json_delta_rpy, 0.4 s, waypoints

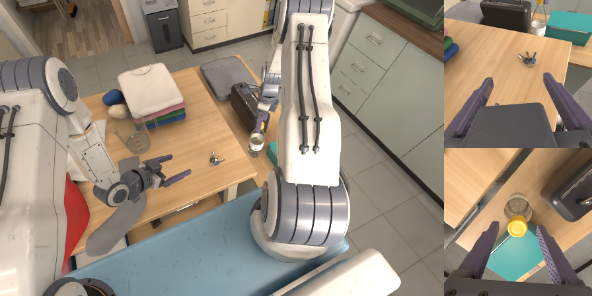R 686 -416 957, 0 0 -100, 62 -78 0, 59. L 629 -53 985, 35 -74 -57, -91 -42 0, 80. Camera 224 -30 1661, 50 -23 -83, -42 -91 0

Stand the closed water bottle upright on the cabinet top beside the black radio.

{"right": {"position": {"x": -5.3, "y": 2.9, "z": 28.8}, "rotation": {"roll": 0.1, "pitch": 0.3, "yaw": 0.6}, "grip": 0.87}, "left": {"position": {"x": -0.3, "y": 0.2, "z": -0.6}, "rotation": {"roll": -0.1, "pitch": 0.2, "yaw": 0.9}}}
